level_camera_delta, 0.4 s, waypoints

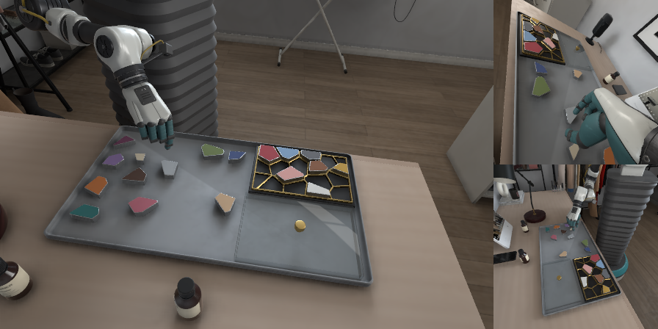R -179 473 559, 0 100 0, 65 0 -76, 19, tips 15 23 125, 15 70 125, 6 43 74, -10 40 66, -22 39 60. Base. Camera 544, 4 70 72, 100 -5 0

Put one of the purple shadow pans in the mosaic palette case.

R393517548500490500501t500499499i500500500m500500500r500500500l500500500
